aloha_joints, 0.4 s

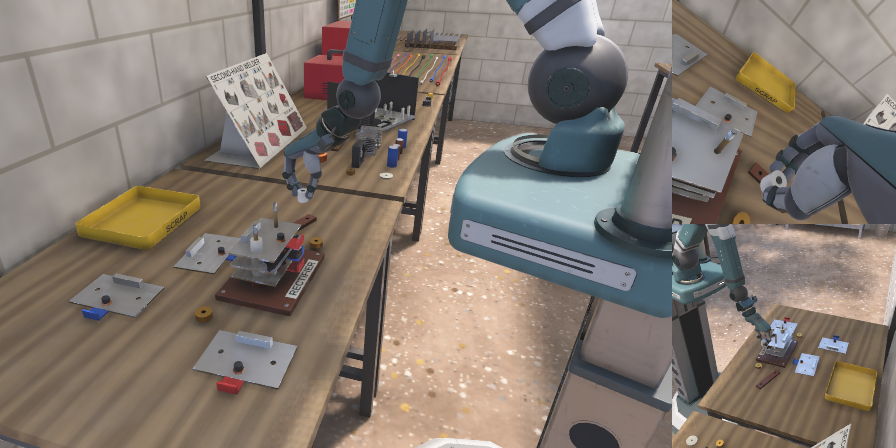R joints 1 33 134 -24 0, 505 9 147, 0 0 -100, 100 -2 0, 14, tips 16 31 124, 23 60 125, 6 60 126. Torso joints 764. Base. Camera -27 687 552, 48 -73 -49, -83 -56 2
[0.015, 0.572, 2.342, -0.419, 0.005, 0.15, 0.016, 0.031, 0.124, 0.023, 0.060, 0.125, 0.006, 0.060, 0.126, 0.764, 0.000, 0.000, 0.000]

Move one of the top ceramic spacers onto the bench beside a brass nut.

[0.174, 0.809, 2.283, -0.594, 0.000, 0.00, 0.016, 0.046, 0.120, 0.022, 0.053, 0.123, 0.006, 0.051, 0.123, 0.763, 0.000, 0.000, 0.000]
